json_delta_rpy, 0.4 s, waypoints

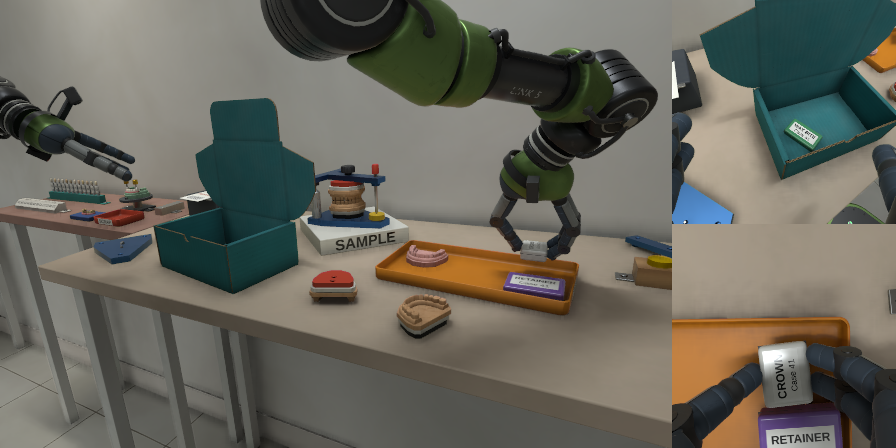R 414 -587 58, 30 -12 -95, -33 -94 2, 31, tips 0 -23 145, 12 24 147, -12 25 146. L 441 86 189, 46 -68 -57, -83 -56 0, 126, tips 0 75 145, 12 -74 147, -12 -74 147. Base. Camera -229 -404 287, 94 17 -29, 16 -99 -6

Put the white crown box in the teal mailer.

{"right": {"position": {"x": -16.4, "y": 134.8, "z": 77.6}, "rotation": {"roll": -0.4, "pitch": 4.4, "yaw": 5.6}, "grip": 0.12, "thumb": {"thumb_x": 0.0, "thumb_y": 10.5, "thumb_z": -2.9}, "index": {"index_x": 0.0, "index_y": -9.9, "index_z": -2.9}, "middle": {"middle_x": 0.0, "middle_y": -7.8, "middle_z": -2.1}}, "left": {"position": {"x": -0.2, "y": 0.6, "z": 0.1}, "rotation": {"roll": -0.1, "pitch": -0.1, "yaw": 0.0}}}
